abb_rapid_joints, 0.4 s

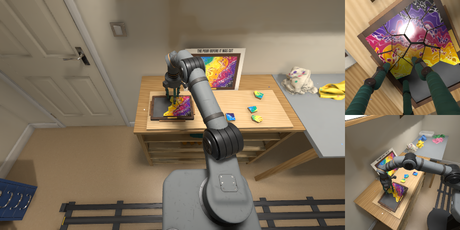R joints 2 -20 66 56 -19 68 -100, 685 142 62, -1 -1 -100, -99 -15 1, 64. Torso joints 810. Base. Camera 12 167 813, 58 -2 -82, -3 -100 0
MoveAbsJ [2.0,-19.7,65.9,56.3,-19.2,68.3,-99.7], vmax, fine, tool0;
g_MoveTo 64.5;
Set_torso [809.9];
Set_base [0.0,0.0,0.0];

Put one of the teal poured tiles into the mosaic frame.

MoveAbsJ [3.9,-20.3,61.7,60.2,-19.3,68.6,-98.5], vmax, fine, tool0;
Set_base [0.0,-0.1,0.0];
